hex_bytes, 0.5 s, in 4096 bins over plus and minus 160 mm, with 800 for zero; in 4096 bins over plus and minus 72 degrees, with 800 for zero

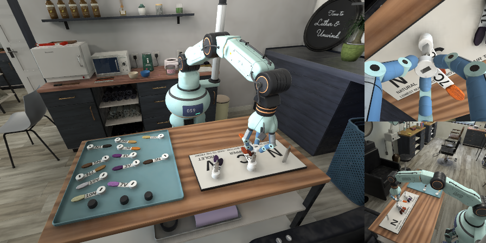R 264 434 497, 2 100 2, -61 0 79, 24, tips 0 -19 146, 18 11 146, -18 10 146. Base. Camera 567, -2 53 85, 100 3 0

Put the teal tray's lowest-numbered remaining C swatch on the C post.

8058028F7800800800EF7800800800800800800800800800800800800
